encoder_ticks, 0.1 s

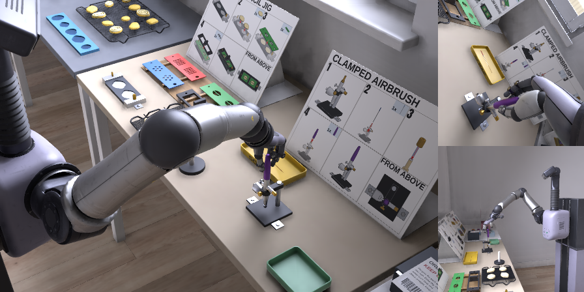R joints 161 37 9 112 -68 -27 34, 514 -217 155, -1 0 -100, 99 11 -1, 17, tips 12 24 105, 20 54 105, 5 54 105, -8 34 55. Torso joints 663. Base. Camera -240 -892 972, 53 59 -61, 74 -68 -1
3878,2472,2154,3320,1276,1740,2438,17,12,24,105,20,54,105,5,54,105,-8,34,55,663,0,0,2048

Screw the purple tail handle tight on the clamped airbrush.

3753,2704,2360,3224,1408,1578,1896,17,13,24,105,20,54,105,5,54,105,-8,34,55,663,0,0,2048
